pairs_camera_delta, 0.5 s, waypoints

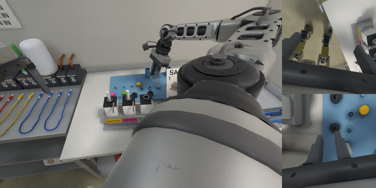R 66 -102 622, -25 77 59, -38 -64 67, 24. L -272 25 257, 0 70 72, 49 -63 61, 110. Base. Head -61 46. Camera 536, 0 -70 -72

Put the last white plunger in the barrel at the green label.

R: position x=+49 y=-14 z=+81 rotation rx=-1.0 ry=-8.2 rz=+1.0 | L: position x=+0 y=+0 z=+0
